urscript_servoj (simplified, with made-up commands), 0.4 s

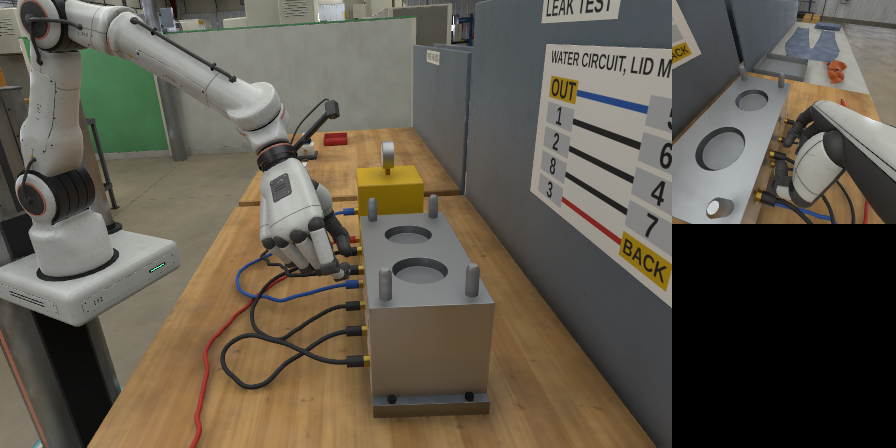R joints -9 16 103 -52 41 104, 740 42 120, 38 30 -87, 40 -91 -14, 15, tips 24 41 154, 25 92 157, 9 62 97, -14 60 84, -31 57 76. Torso joints 486. Base. Camera 1045 -530 464, -45 81 -38, 88 47 -6
servoj([-0.1506, 0.2875, 1.7943, -0.9013, 0.7171, 1.8192])
rq_move(227)
set_thumb([0.024, 0.041, 0.154])
set_index([0.025, 0.092, 0.157])
set_middle([0.009, 0.062, 0.097])
set_ring([-0.014, 0.060, 0.084])
set_little([-0.031, 0.057, 0.076])
set_torso([0.486])
set_base([0.000, 0.000, 0.0000])

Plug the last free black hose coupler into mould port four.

servoj([-0.1170, 0.0838, 1.8859, -0.6967, 0.7363, 1.4744])
rq_move(228)
set_thumb([0.025, 0.042, 0.154])
set_index([0.025, 0.092, 0.156])
set_middle([0.008, 0.062, 0.105])
set_ring([-0.014, 0.057, 0.090])
set_little([-0.030, 0.056, 0.083])
